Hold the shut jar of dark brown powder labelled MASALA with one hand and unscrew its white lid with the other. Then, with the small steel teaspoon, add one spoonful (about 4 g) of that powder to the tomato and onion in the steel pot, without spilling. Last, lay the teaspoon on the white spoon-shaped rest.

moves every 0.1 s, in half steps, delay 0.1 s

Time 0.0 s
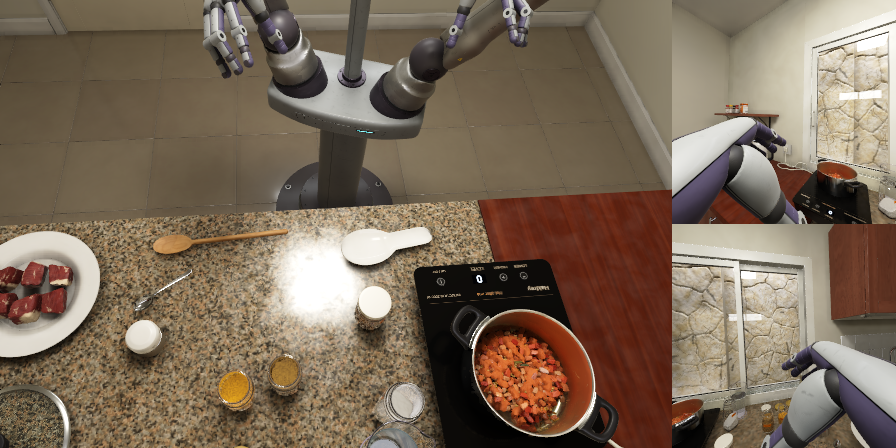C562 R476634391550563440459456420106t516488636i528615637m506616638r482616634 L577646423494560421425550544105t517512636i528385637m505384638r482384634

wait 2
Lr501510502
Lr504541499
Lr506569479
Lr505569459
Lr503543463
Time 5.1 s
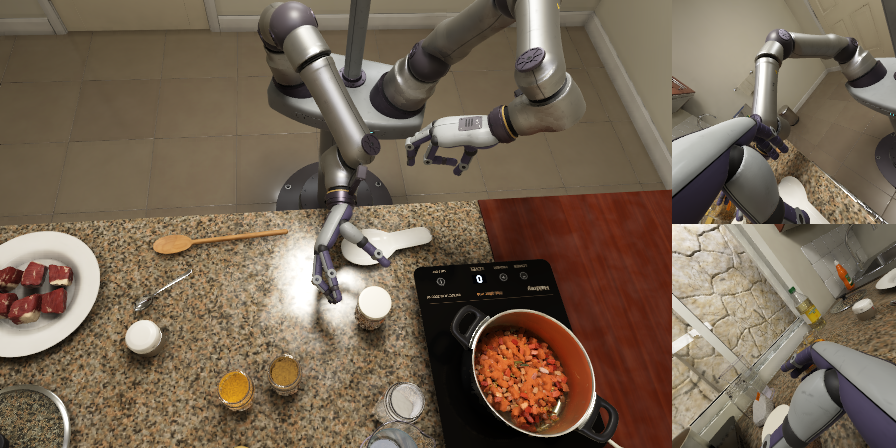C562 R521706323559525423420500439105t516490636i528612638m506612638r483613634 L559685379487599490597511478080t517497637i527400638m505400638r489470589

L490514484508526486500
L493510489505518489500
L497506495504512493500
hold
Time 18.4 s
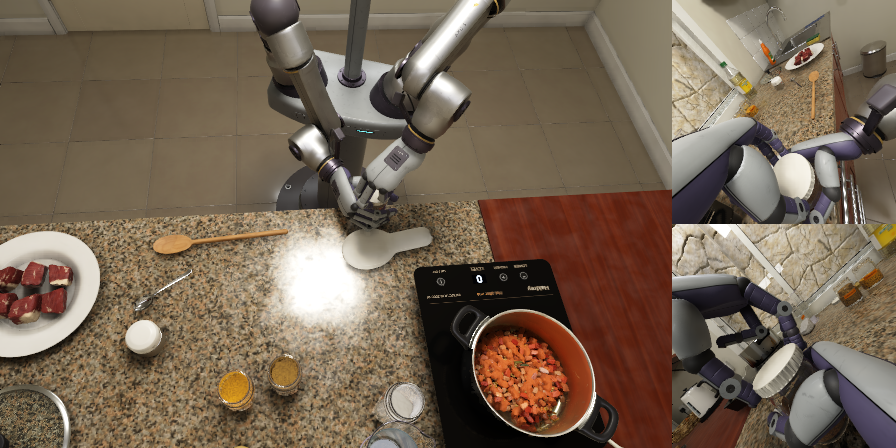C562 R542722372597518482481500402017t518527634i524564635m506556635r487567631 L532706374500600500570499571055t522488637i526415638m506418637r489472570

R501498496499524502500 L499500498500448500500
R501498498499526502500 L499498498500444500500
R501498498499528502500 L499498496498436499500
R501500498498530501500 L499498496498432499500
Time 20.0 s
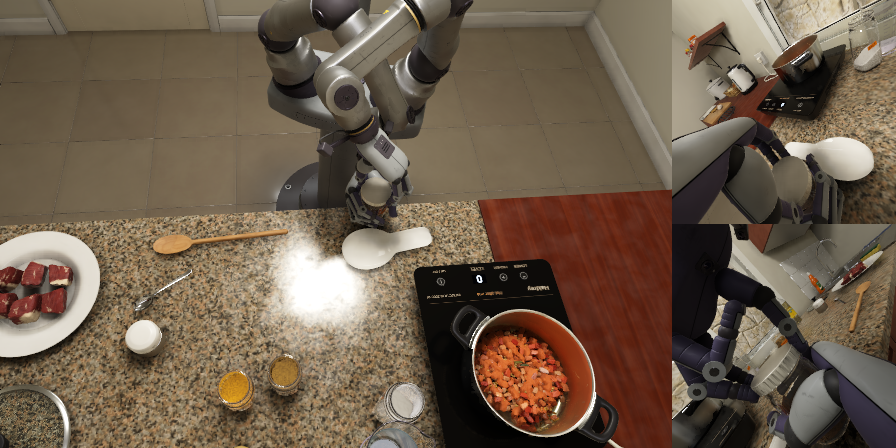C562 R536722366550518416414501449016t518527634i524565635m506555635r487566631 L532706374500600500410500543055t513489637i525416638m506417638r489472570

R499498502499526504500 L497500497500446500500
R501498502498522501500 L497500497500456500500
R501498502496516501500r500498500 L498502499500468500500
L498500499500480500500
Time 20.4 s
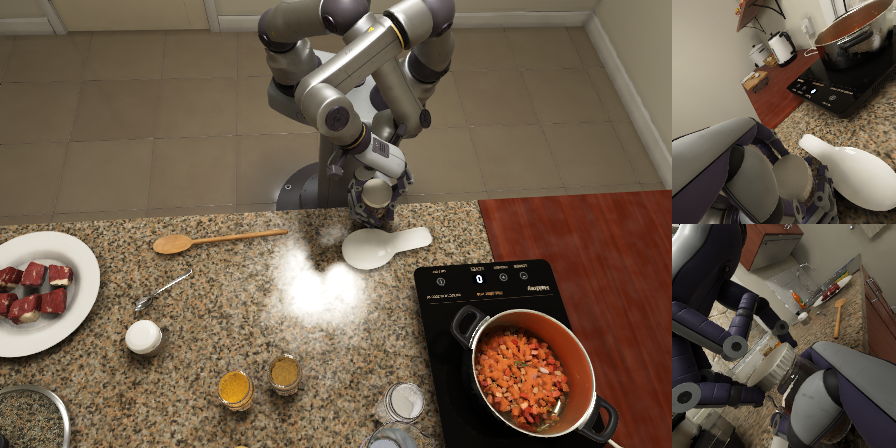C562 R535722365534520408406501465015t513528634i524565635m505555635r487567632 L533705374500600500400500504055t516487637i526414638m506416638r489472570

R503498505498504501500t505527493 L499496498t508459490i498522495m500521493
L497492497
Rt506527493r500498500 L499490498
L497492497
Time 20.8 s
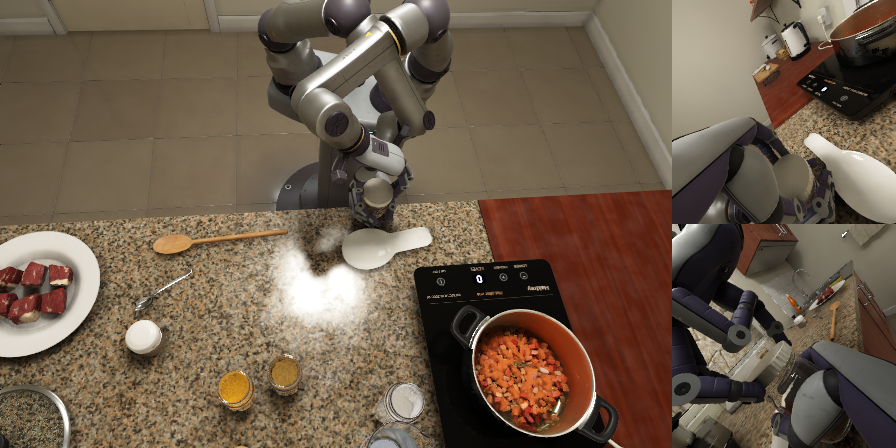C562 R535722365531519407405500469015t513528634i524565635m506555635r487565632 L533704374501600500400501495055t518487637i526414638m506416638r489472570

hold
hold
Rt507527493m500499500r500497499 Lt501459490
hold
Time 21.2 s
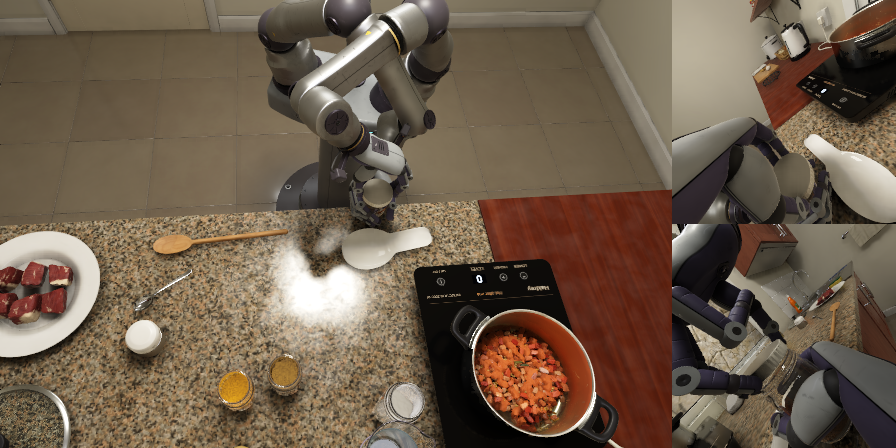C562 R535722366530519407405500469015t513528634i524564635m506554635r487564632 L532703374500600499400500495055t523488637i526414638m505418638r489472570

Lt498459490
hold
R499498496t507528492m500499499
hold
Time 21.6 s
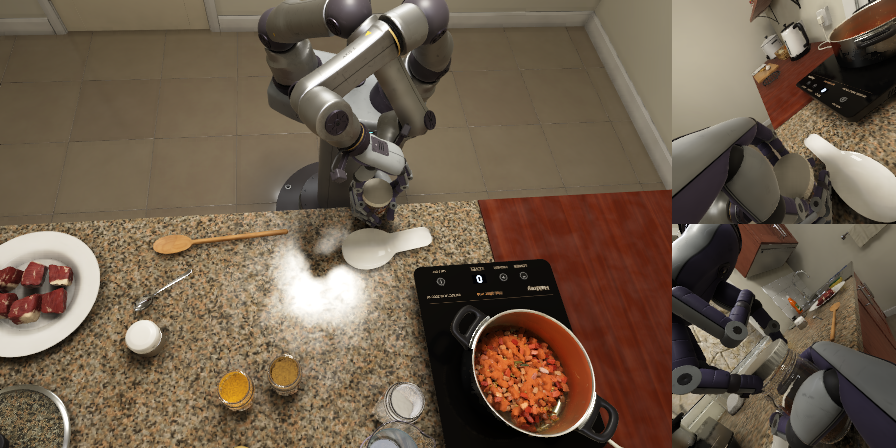C562 R535722366530518406405500469016t515527634i524564635m506555635r487563632 L532703374500600500400500495055t520488637i526414638m506418638r489472570

hold
Lt499459490
Rt506527493r500497499
hold
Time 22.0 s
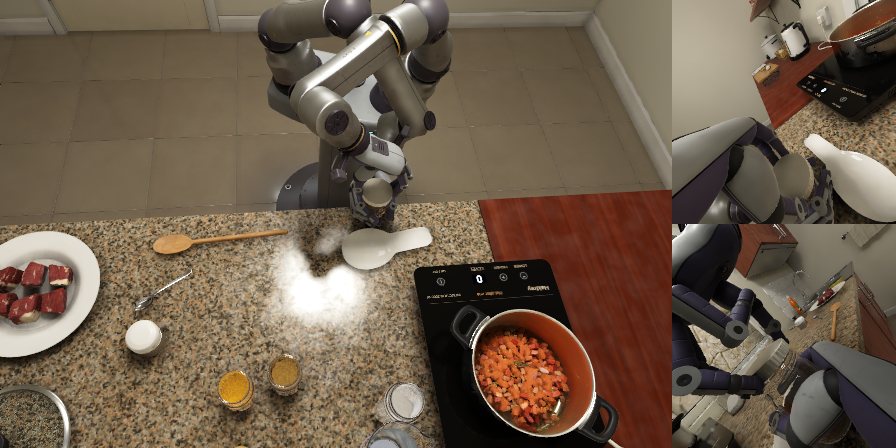C562 R535722365530518406405500469015t516528634i524564635m505555635r487562632 L532703374500600500400500495055t519488637i526414638m506418638r489472570

Rm500501500
hold
hold
L500492500
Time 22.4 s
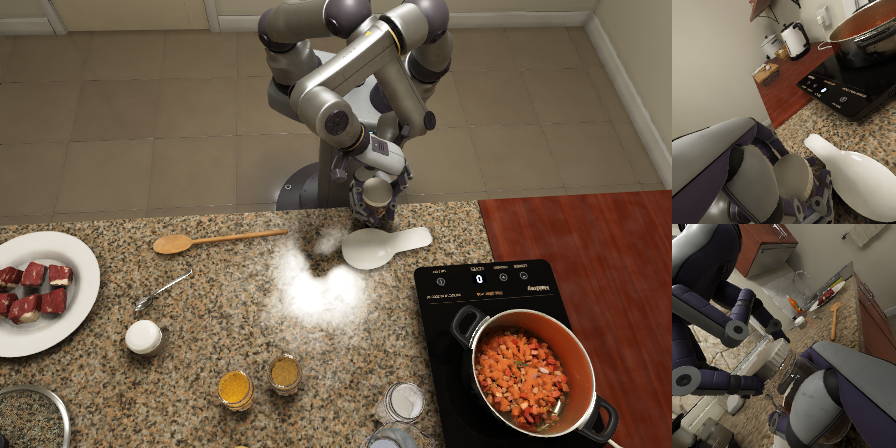C562 R535722365530518406405500469016t517527634i524564635m506555635r487562632 L532703374500600500400500495055t517488637i526414638m506417638r489472570

Ri499487496m500496497r500497499 L502480501
L513468498
R498498499 L531464495
R489494495t506527493m500498499r500496498 L560480489500504500500
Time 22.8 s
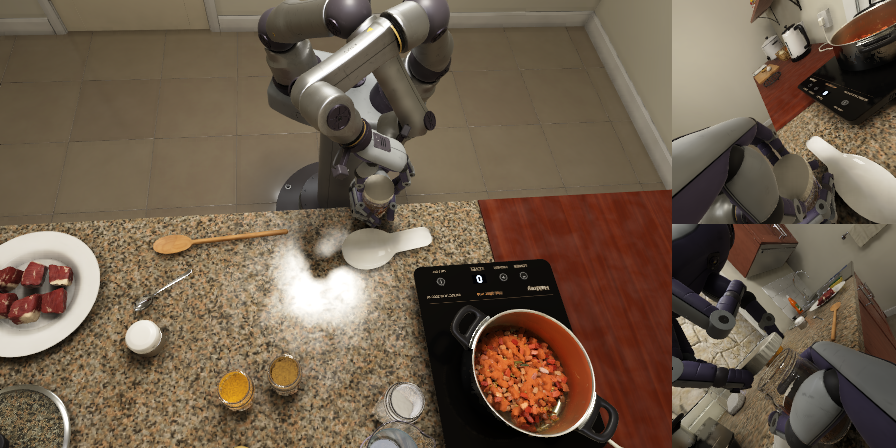C562 R535722365530518406405500469015t517527634i524564635m505554634r487561632 L533699374500600500400500495055t517488637i526414638m505417638r489472570

R475488486500498500500 L582502483500510500500
R452478473498498499500 L593526482500518500500
R430470462498496499500 L591542484500524500500
R419466457496496499500 L593548484500526500500
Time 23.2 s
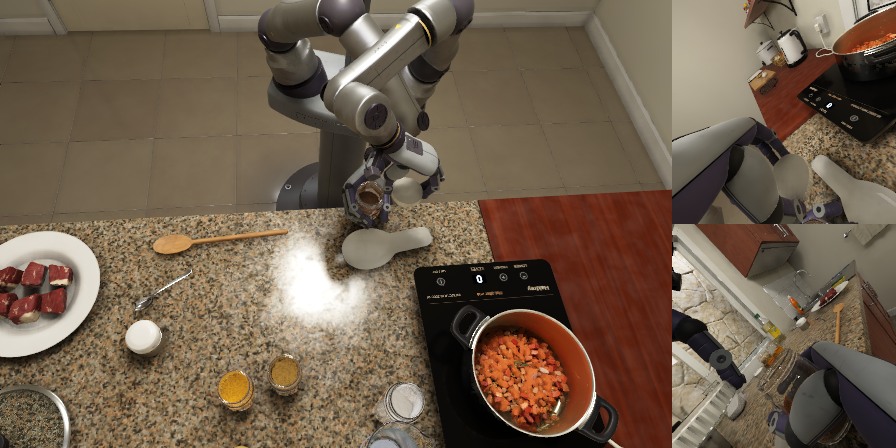C562 R529719362531517407405500468015t518527634i524564635m506554633r487561631 L549699371500600500400500503055t517488637i526414638m505417638r489472570

R415462455496496499500 L591550484500528500500
R416462453496496499500 L591554484500526500500
R418468452496496499500 L588558485498522499500
R437488454498496501500 L582564485498514499500t500459490i499521496
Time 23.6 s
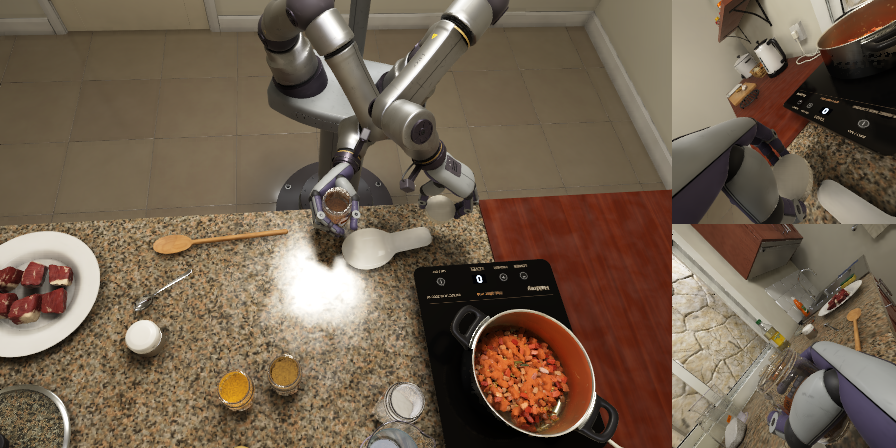C562 R511711352535514407406500465015t518527634i524564635m506554633r487560631 L570711367500600501403500523055t517488637i526414638m505417638r489472570

R456508451498498501500 L576570485
R487540448 L562566490500502500500
R508560452 L544552493
R514562462500500500500t504527493i499488497m500498499 L525540495
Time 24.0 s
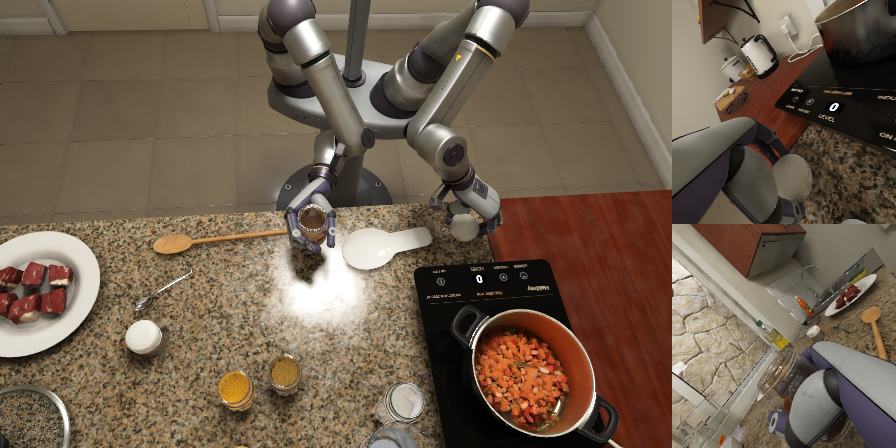C562 R502711342537512408407499463015t518527634i524564635m506554633r487560631 L584723364500600501404500529055t515487637i526414638m506417638r489472570

R510554474 L509530499
R507542485 L502520501
R504532493 L500512500
R501522496 Lt504459490
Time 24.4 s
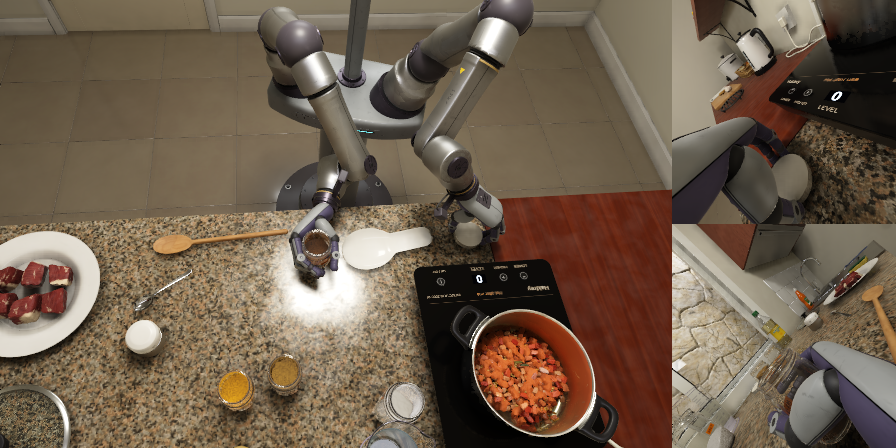C562 R504725335537512408407499463016t517527634i524565636m506554633r487561631 L589732364500600501404500530055t515487637i526414638m506416638r489472570

R501514498t503520496i500490497 Lt503469494i499516497m500516495
Rt501507499i500497499m500499500r500499500 Lt501489499i500505499m500505498
Rt500499500i500501500m500501500r500501500 Lt500501500i500499500m500499500
Ri500501500m500502500r500502500 Lt499501500i500499500m500499500
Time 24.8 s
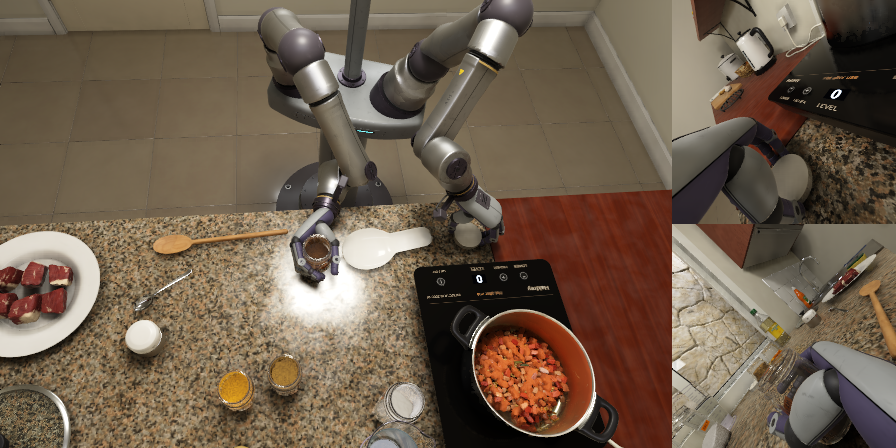C562 R504728334537512408407499463017t517526634i524566636m505554634r487561631 L589732364500600500404500529056t515488637i526414638m506416638r489472570

Rt500500499i500501500m500502500r500502500 Lt500501500i500498500m500498500
Rt500500499i500502500m500503500r500502500 Lt500501500i500498500m500498500
Rt500497500i501506501m500508501r499506500 Lt500504500i501494500m500494500r500500503
Rt500489502i501516502m500522503r498522501 Lt501507500i501490500m500489500r500499510
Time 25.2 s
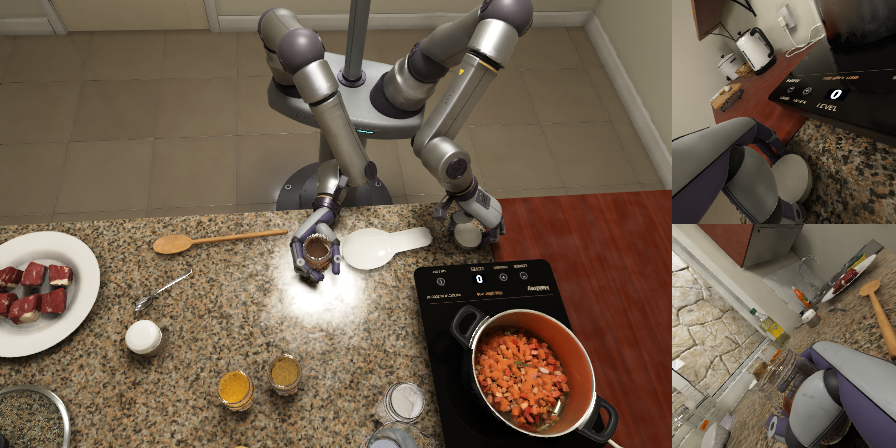C562 R504728334537513408407499463023t517523634i524569636m506556634r487563632 L589732364500600500404500529061t515490637i526411638m506413638r489472570

Rt499482502i502525501m500528503r498520502 Li501490500m500489500r500499512
Rt499477502i502525501m500528503r498521502 Lt501503500i500495500r500498511
Rt499480501i502519500m500526501r498519501 Lr500498508
Ri501511500m500519500r498519500 Lr500498506
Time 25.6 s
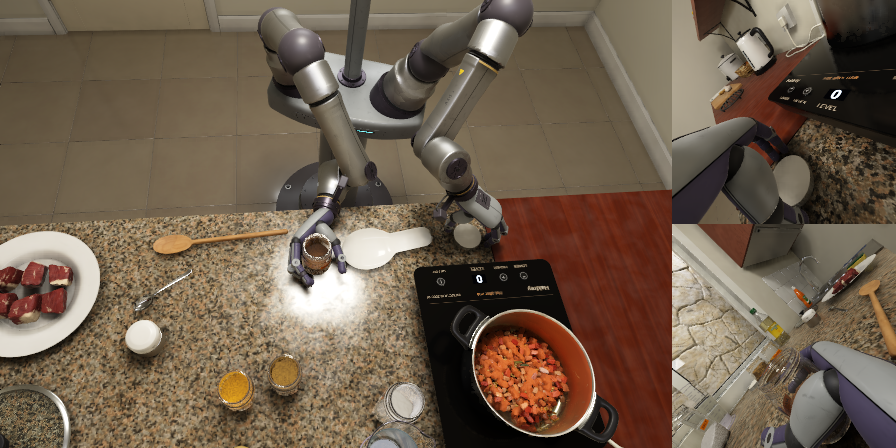C562 R504728334537513408407499463066t517506636i526592638m505584637r485585634 L589732364500600500404500529078t516497637i527401638m505402638r489471582

Rt500496500m500512500
Lt501499500
hold
Rt501500500
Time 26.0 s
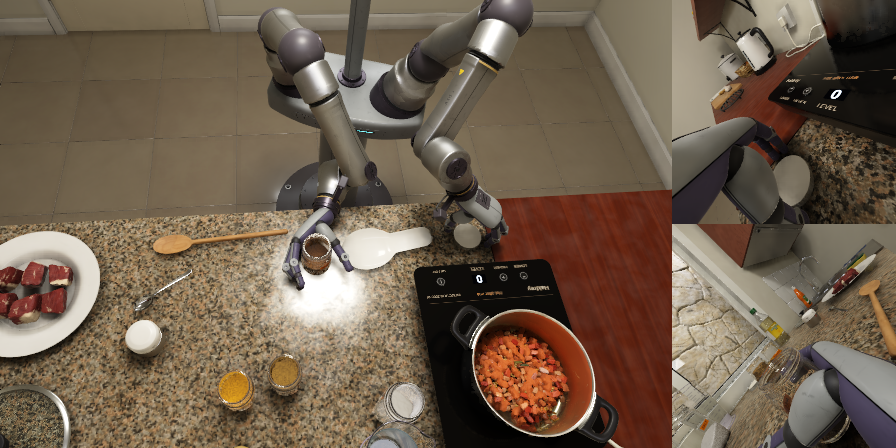C562 R504728334537512408407499463093t516494637i527603638m505604638r483604634 L589732364500600500404500529078t517496637i527401638m505401638r489469588

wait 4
R500502500
hold
hold
hold
R498498506t500499500i500502500m500502500r500502500 Lt500501500i500499500m500499500
R497494511t500497500i500503500m500504500r500504500 L500496500t500502500i500498500m500498500
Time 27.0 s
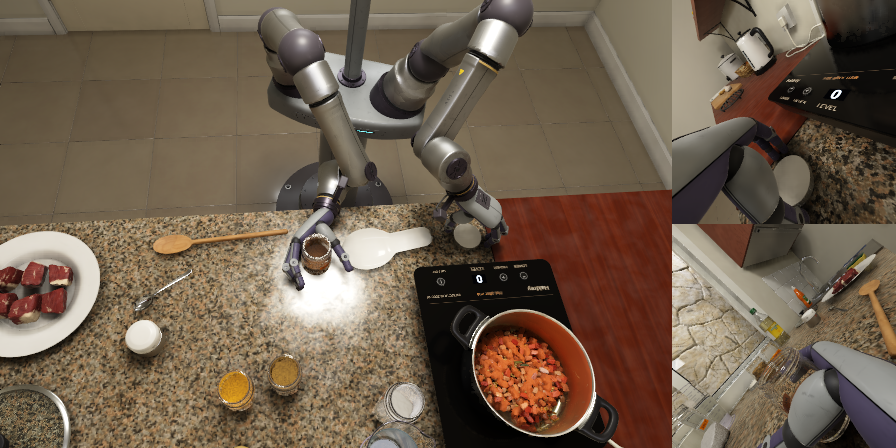C562 R504729334537512408407499463093t517494637i527603638m506604638r483604634 L589732364500600500404500529078t517496637i527401638m505401638r489469588

R494490519t500498500i500503500m500503500 L500490500
R490486526t500501500 L500482500
R485476535t500503500 L500466500
R483464541t500504500 L498452499t500498500i500502500m500502500
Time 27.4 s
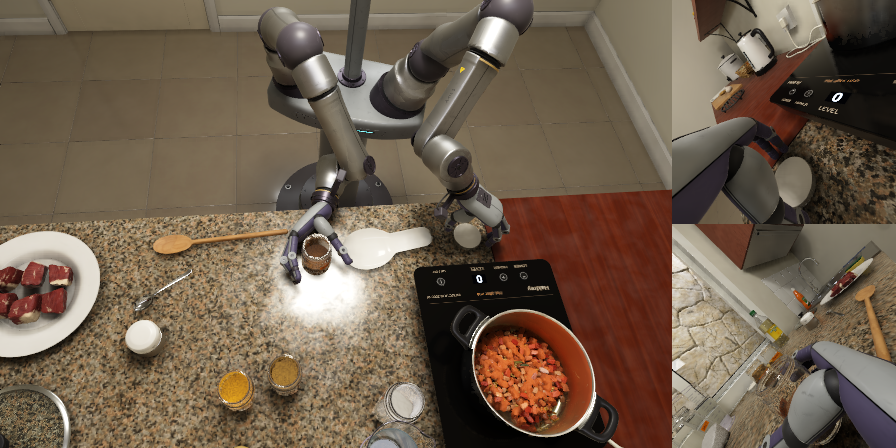C562 R503727338537513408407499463098t517492637i528606638m505607638r483607634 L589730364500600500404500529081t517497637i527400638m505400638r489469588

R480450550 L496438499500502500500t500494500r500500499
R477438556 L490430499500506500500t500497500r500500501
R477436556 L473424498500512500500t500494500i500505500m500505500
R479442550 L457424497500518500500t500495500r500500501
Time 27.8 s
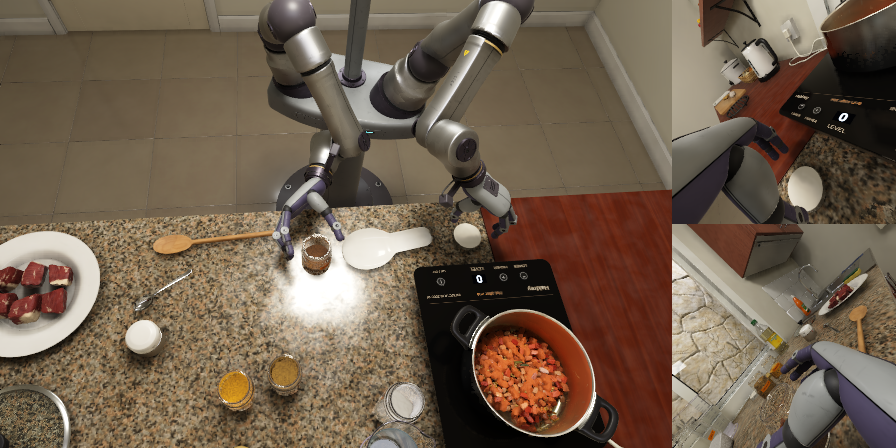C562 R499716349537512408407499463094t517496637i528607638m505607638r483608634 L588717364500600500405500531076t517494637i527401638m505401638r489469588

R487458536 L449430497500522500500t500495500i500505500m500505500
R492474520 L449440497500522500500t500496500i500505500m500505500
R495488509 L461456498500518500500t500496500i500502500m500502499r500500499
L475472499499512502500t500486499i499507500m500507499r500501496
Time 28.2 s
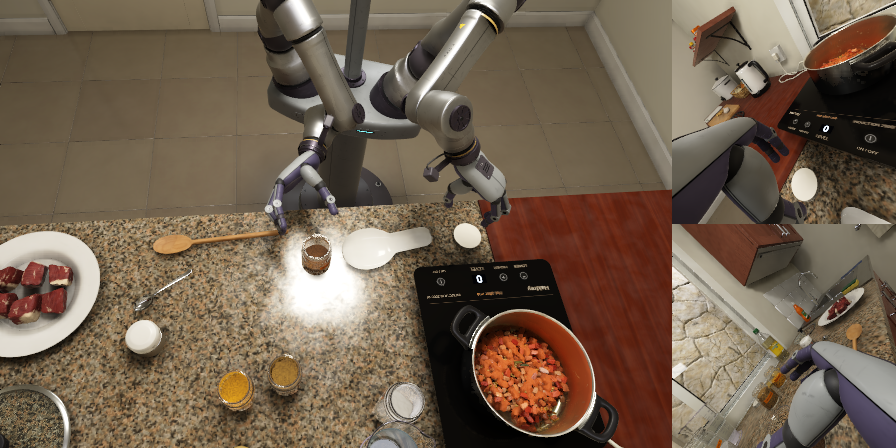C562 R495706357537513408407499463094t517496637i528607638m506607638r483608634 L578702363500600500411500545065t517489637i526407638m506407638r489469589

L490486499t500498500i500502500m500502500r500500499
Lt500490499i499507499m500507499r500501497
Lt500507501i500499500m500499501r500500502
Li500498500m500498500
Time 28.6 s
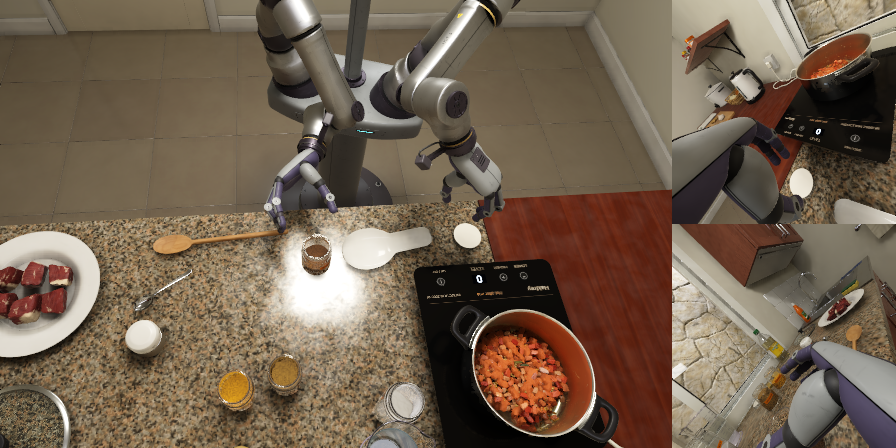C562 R495706357537513408407499463094t517496637i528607638m506607638r483608634 L574698363500600500413500550050t517480636i526413638m506413637r489470586

hold
Rt500499500 Lt500503500
Rt500498500i500503500m500502500r501493501
Rt500495500i500505501m500505500r503466497
Rt500493499i501507500m500507500r505439479
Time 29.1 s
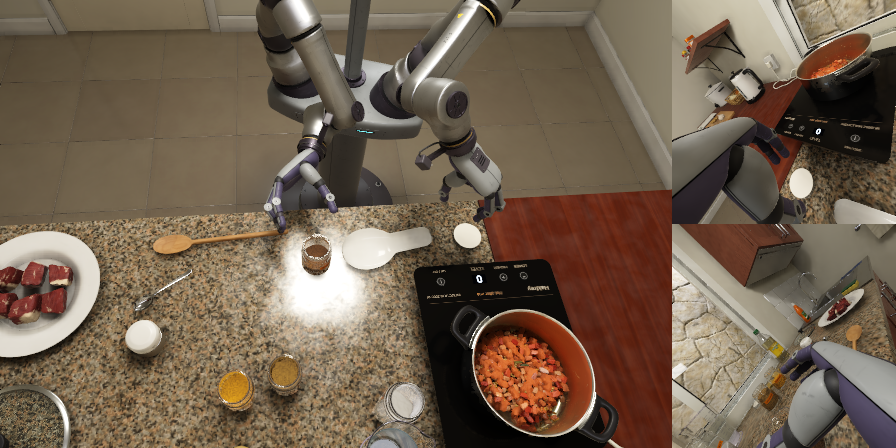C562 R495706357537512408407499463095t517496637i528607638m505607638r483607634 L574698363500600500413500550060t517487637i526410638m506410638r489470588

Rt500494499m500507500r505437461
Ri500503499r503458461
Rr501483479
Rr500495490
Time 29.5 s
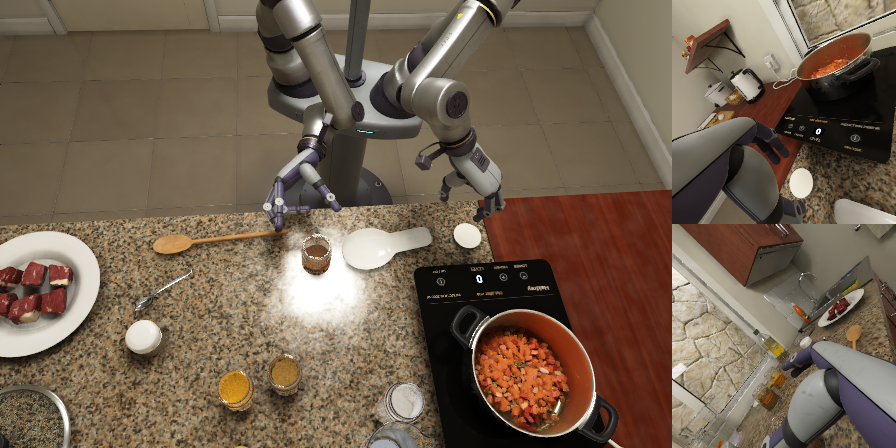C562 R495706357537512408407499463106t517488636i528614638m506615638r489537601 L574698363500600500413500550060t517487637i526410638m505410638r489470588

Rr500497493
R494500498502498501500t500505501i499495501m500495500r500498494 Lt500494500i499506500m500505500
R483498495505496504500t500511501i499489501m500489500 Lt500488500i499511500m500511500
R462494488511492512500t500512501i499488500m500489500 Lt500488500i499512500m500512500
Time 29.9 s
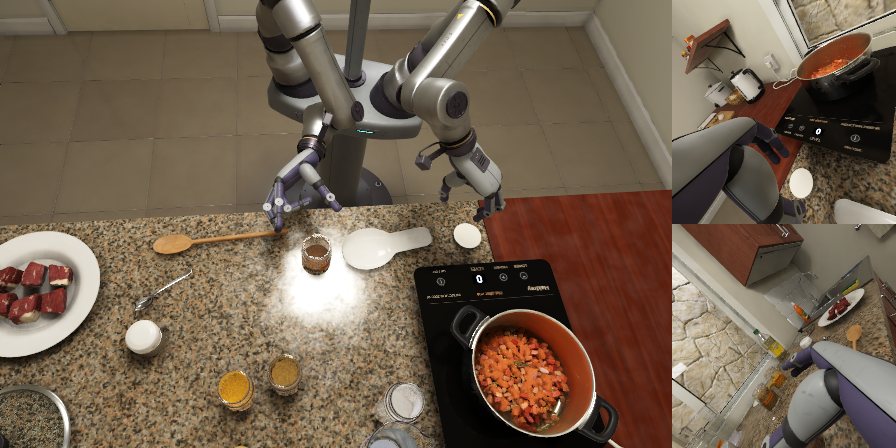C562 R495706357537513408408499462106t517489636i528614638m505615638r489531589 L574698363500600500413500550058t517486637i526411638m506411638r489470588

R439492481519488520500t500512500i499490500m500489500 Lt500493500i499506500m500507500
R419490477523484528500t500511500i499490500m500489500 Lt500491498i500505499m500504499r500500499
R416490474522480532500t500512500i499489500m500488500 Lt500500499i500502500m500501500r500499500
R414490474522478532500t500512500i499490500m500488500 Lt500499500i500501500
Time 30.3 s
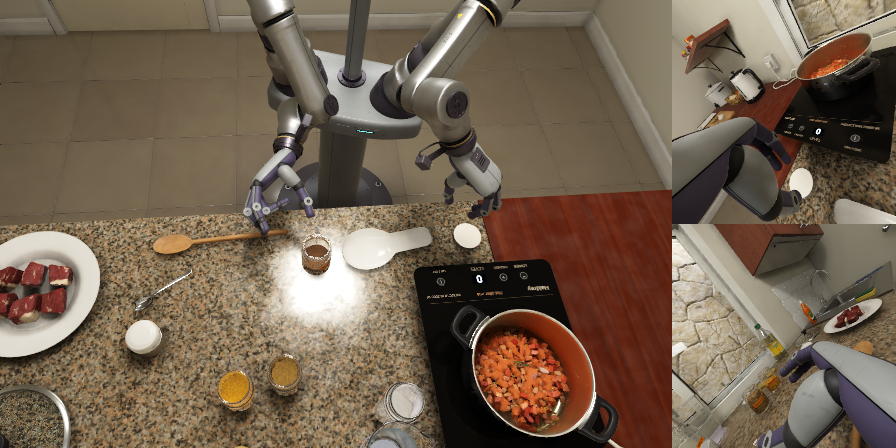C562 R483705354542530414412491454079t517504637i527599638m506600638r489531588 L574698363499600500413500550035t517474637i525422638m505422637r489470588

R414490474519478533500t500511500i499491500m500488500 Lt501488497i499507499m500507498r500501498
R418492475516478536500t500510500i499489500m500488500 Lt500501500i500501500m500501500r500500501
R424496475514478536500t500509500i499489500m500487500 Lt500497500i500502500m500502500r500501500
R428500474512476535500t500509500i499487500m500487500 Lt501489498i500506499m500506499r500501497
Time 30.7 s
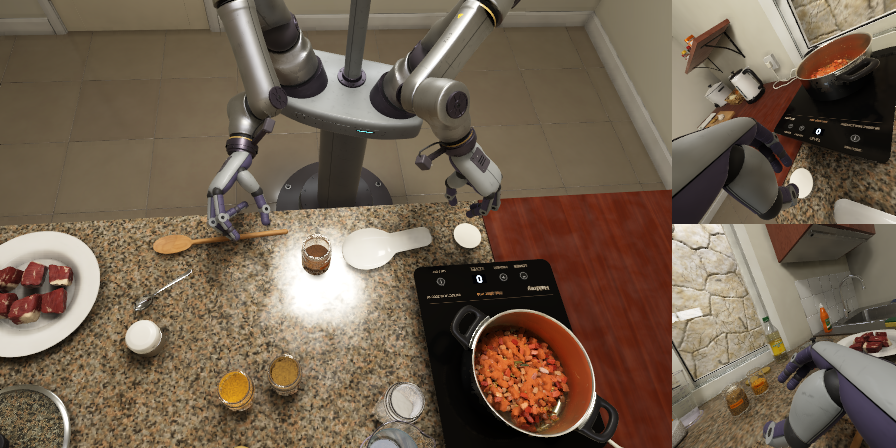C562 R464704348545552428425478438052t517518637i526586638m505585638r489531588 L574698363499600500413500550023t517467635i524428637m505426636r489470587

R434506469510476535500t500510500i499488500m500489500 Lt500499500i500501500m500501500r500499500
R441514467510476535500t500510500i499493500m500494500 Lt499505501i500497501m500498501r500499501
R447518467510476535500t500502499i500496499m500497499
R447518467508476536500t501514496i499491497m500492497r500499496 Lm500498501
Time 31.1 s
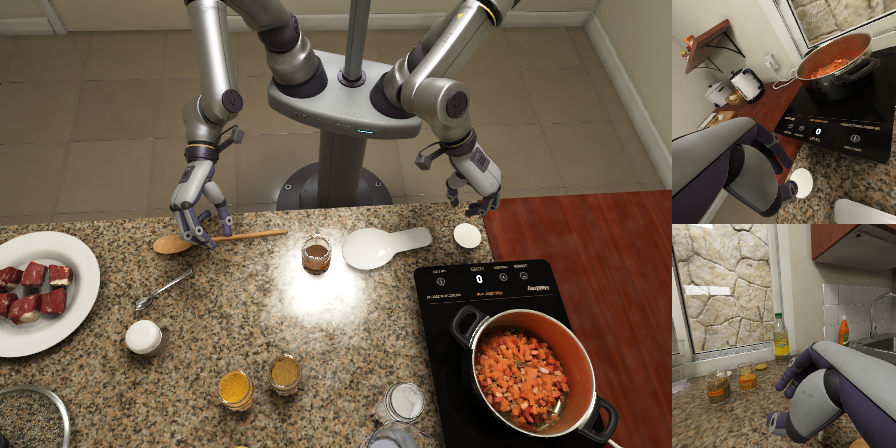C562 R450707343541570441445467423026t517529637i524572638m505571638r489531588 L574698363499600500413500550022t517466635i524428637m506427637r489469587

R448518465508474536500t500503500i500498500m500499500r500501500 Li500499500
R451518468507474533500t500508499i500496499m500496499r500500498
R453520469507474533500t501513496i500494498m500494497r500499495
R453518469504474535500t499497501i500502501m500502501r500500501
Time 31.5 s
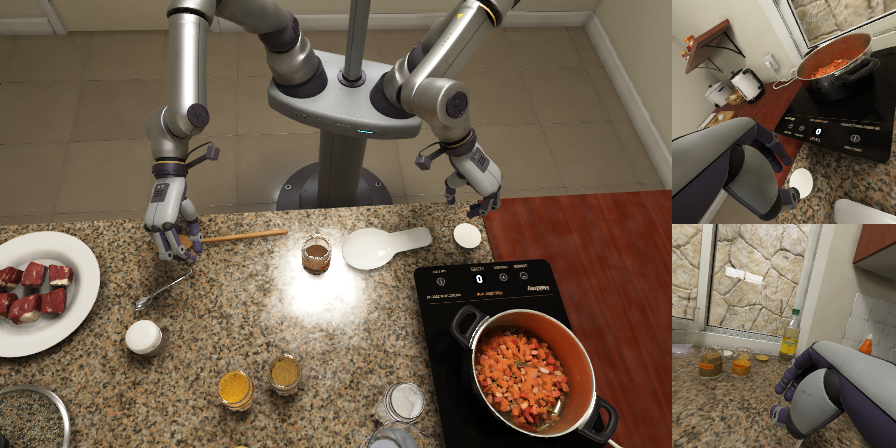C562 R438711336531583454471462412015t517536636i524568637m506567637r489531587 L574698363500600500413500550030t516472637i525425638m506425638r489469588

R453520469504474535500t499493502
R455518470502474534500
R457520470502476536500
R456518472502476536500i500501500m500501500
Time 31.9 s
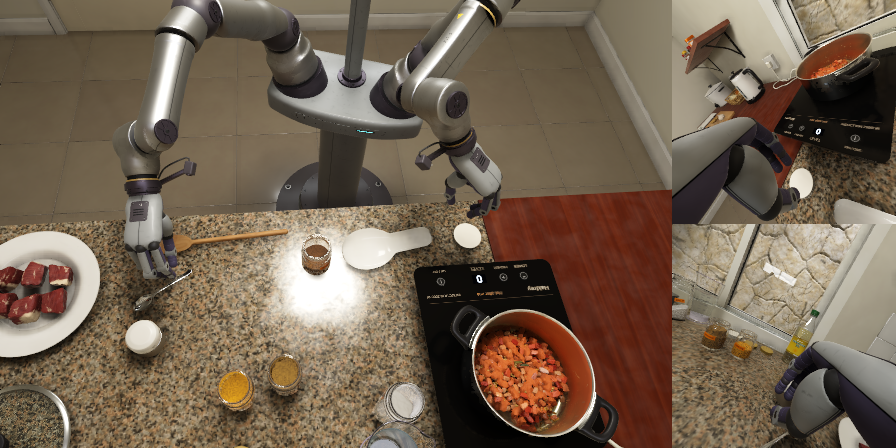C562 R427716330517591462501461408018t516534637i524569638m505569638r489531587 L574698363500600500413500550030t516472637i525425638m505425638r489469588

R456518472502476534500
R460518473501480532500
R466516475497482530500
R472512481497486524500
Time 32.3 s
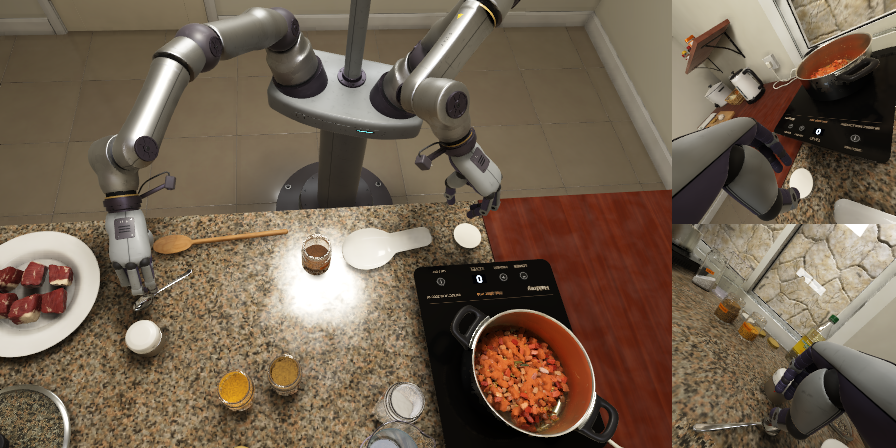C562 R417720324500594465527466410020t516533637i524570638m505570638r489531588 L574698363500600500413500550030t516472637i525425638m506425638r489469588

R481508488499490516500
R490504493
R497502497499498502500
R500500500
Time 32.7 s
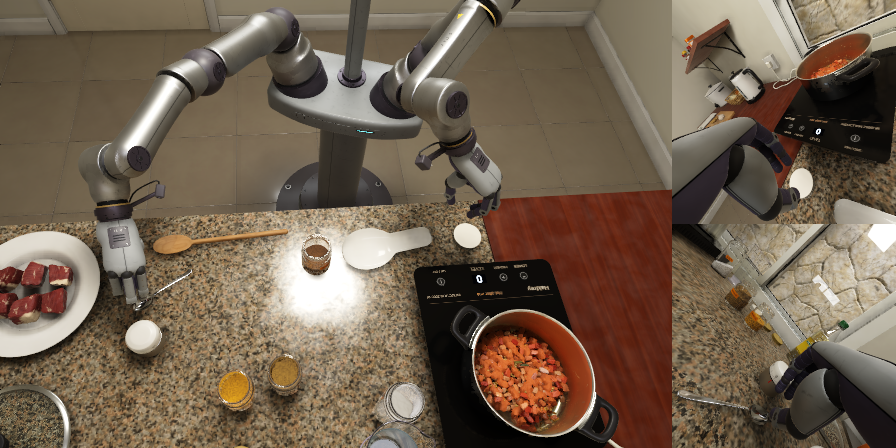C562 R412722321490592463538469413020t516533637i524570638m505570638r489531588 L574698363500600500413500550030t516472637i525425638m505425638r489469588

hold
hold
R499504498
R499512496
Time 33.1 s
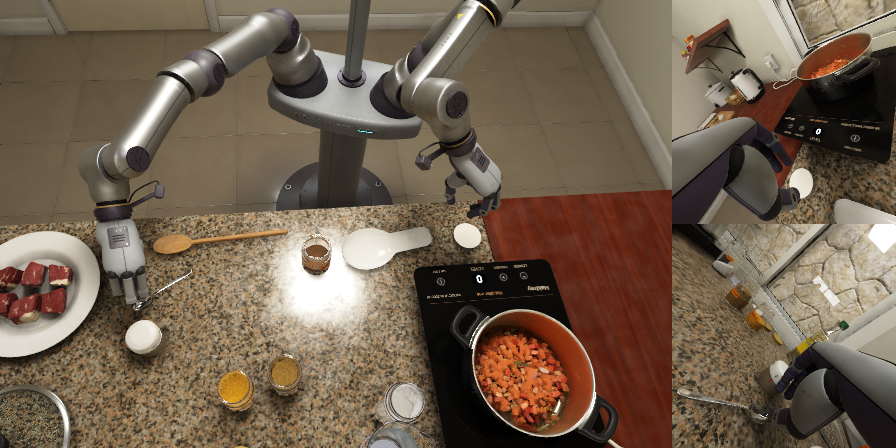C562 R412722321490592463539469413020t516533637i524570638m506570638r489531588 L574698363500600500413500550030t516472637i525425638m506425638r489469588

R499524491
R495530488
R496534486
R497530491
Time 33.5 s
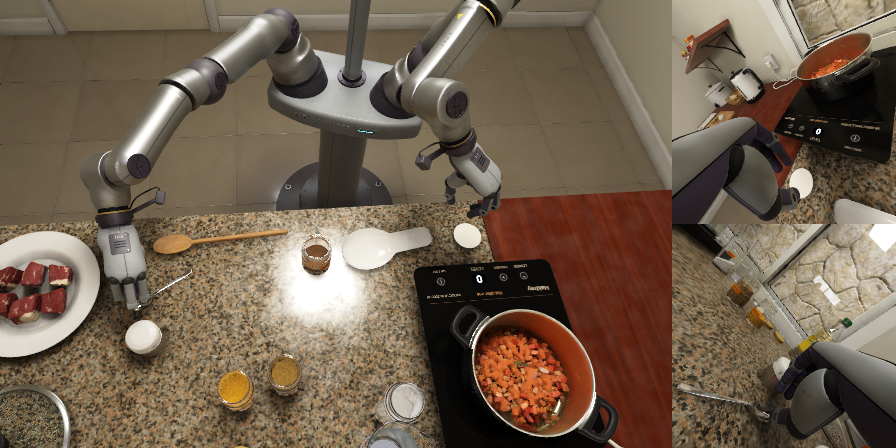C562 R412727319490592463539469413020t516533637i524570638m506570638r489531588 L574698363500600500413500550030t516472637i525425638m505425638r489469588

R498524493
R499518498
R501514498
R498506501t500503500i500496500m500497500
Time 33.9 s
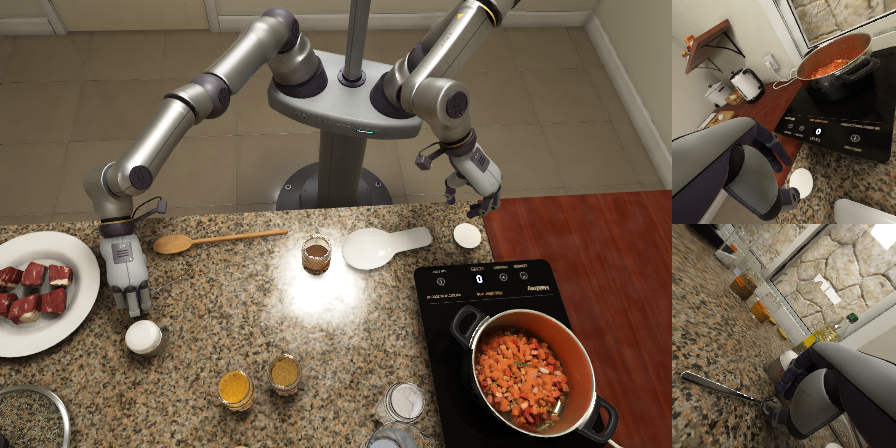C562 R411733317491592463539469413020t516534637i524570638m505570638r489531588 L574698363500600500413500550030t516472637i525425638m505425638r489469588

R499508502t500505500i499494500m500495500
R498508506i499494500m500495500
R498506506t501503501i499494500m500495500
R498506506t501503501i499494500m500495500
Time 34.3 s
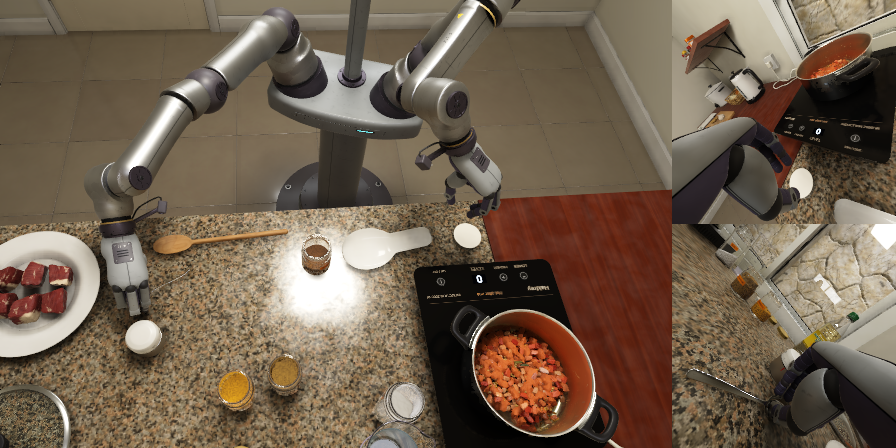C562 R411733318490592463539469413012t516538636i524565638m506566638r489531588 L574698363500600500413500550030t516472637i525425638m505425638r489469588

R498506506t501503500i500498499m500499499
R496508505t501505500m500500499
R499508504t501503500
Rt501503499i499494499m500494498r500500499
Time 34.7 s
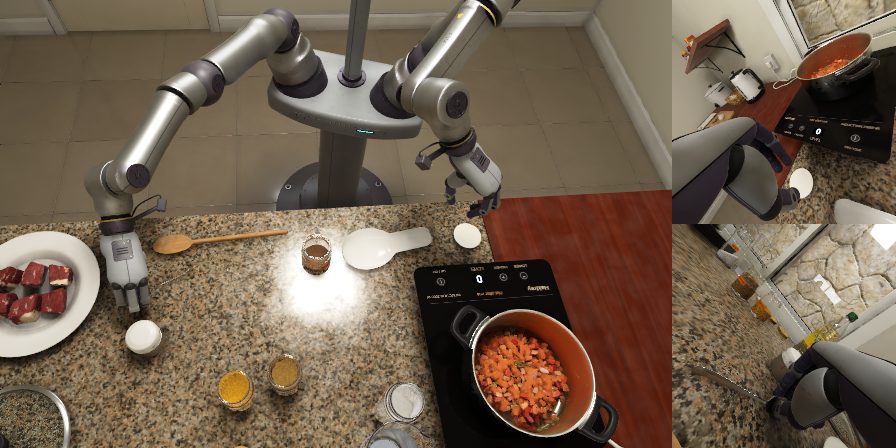C562 R410733319490592463539469413004t516543637i523562638m505565638r489531588 L574698363500600500413500550030t516472637i525425638m506425638r489469588

Rt501508497i499490498m500490497r500499495
Rt502512495i499488496m500488495
Rt502513495i499491497m500490496r500499495
Rm500492496r500499495
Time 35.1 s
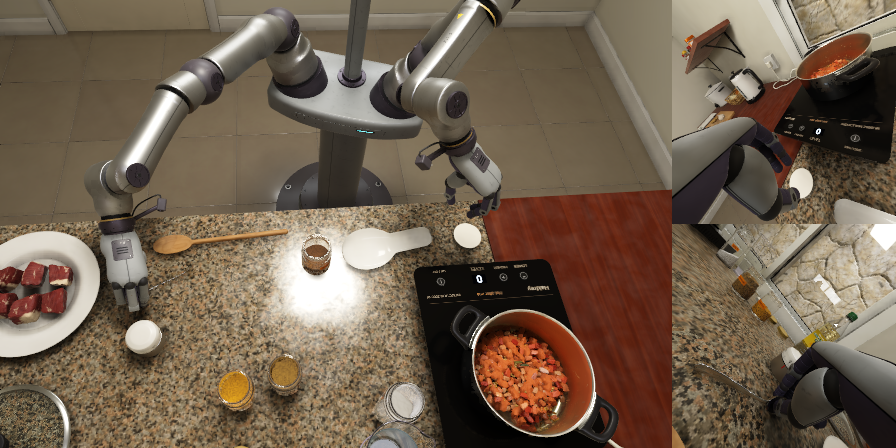C562 R410733320490592462539469413000t515544636i523559638m505563638r489530584 L574698363500600500413500550030t516472637i525425638m505425638r489469588

R500504500r500499495 L496500499i500501500
R502494501501498502500r500499495 L484502499501500502500
R504478501503496505500r500499495 L467504498502498507500
R510450503503492509500m500494497r500499495 L440506498502498515500t501496499i500502499m500502499r500501499
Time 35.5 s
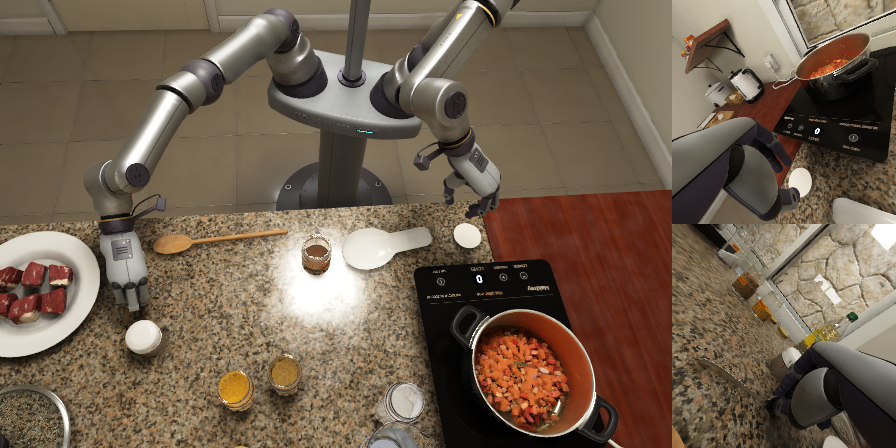C562 R410733320490592463539469413000t516545636i523559638m505561637r489529578 L573698363499600500413499550030t516472637i525426638m506425638r489469588

R519432508504488514500m500495498r500500495 L420508496502496521500t500498500i500501500m500502500r500500501
R531436516504488514500i499491496r500500495 L416508495502496521500t501497500i500502500r500501500
R540448520503490511500 L425506498502496520500t501493499i500504499m500503499r500501497
R545452524503490511500 L429506499502498520500t500500501i500501500m500501500r500500501
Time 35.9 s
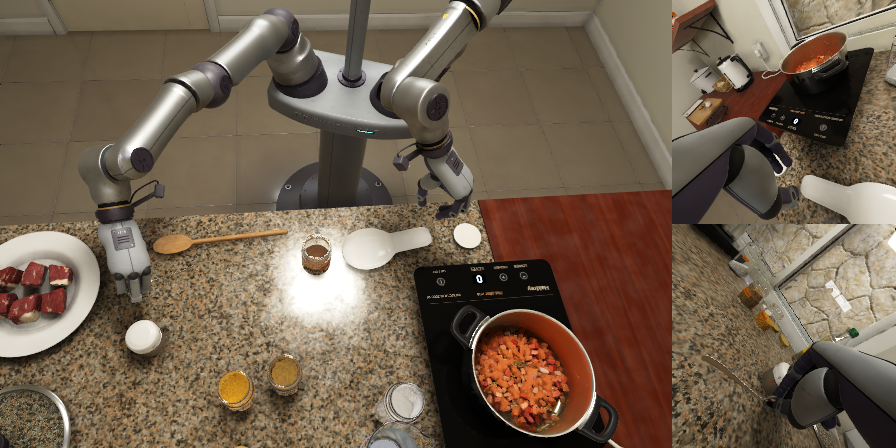C562 R414721321485592464548476416000t516545636i523559638m505560637r489528572 L557700362486599501413487547026t516470636i524427638m506427638r489470588

R556450530504488514500 L418510496502496521500t500499500i500501500m500501500r500499500
R567444535505486516500 L405510496503496526500t499503501i500498501m500498501r500499502
R574444539505484516500 L397510496503496526500i500499500m500500501
R576456540505486516500 L397512496503494526500t500501500
